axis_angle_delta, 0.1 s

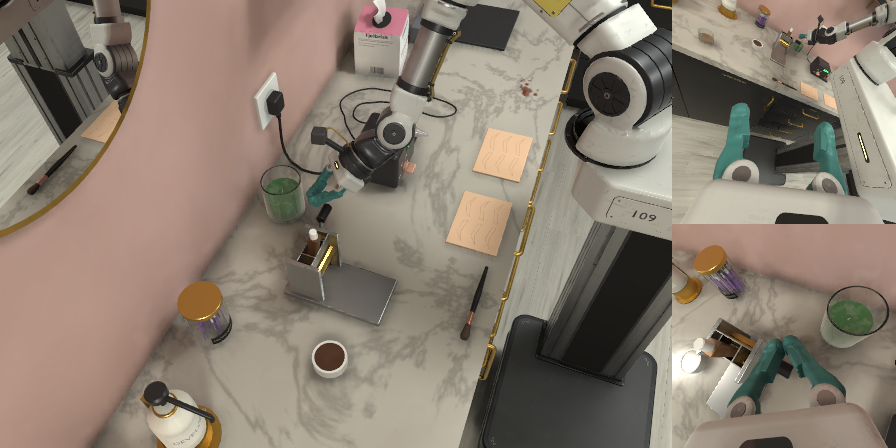R 173 -617 139, 47 -61 -64, -79 -62 1, 0. L 367 106 315, -19 -89 -41, -96 7 28, 72. Camera 776 -272 938, -55 -28 -79, -39 92 -6

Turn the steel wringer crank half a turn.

right position: 0.0 0.0 -0.3; rotation: 0.96 0.27 -0.04 0.1
left position: 0.0 0.0 0.0; rotation: -0.98 -0.17 0.14 0.1
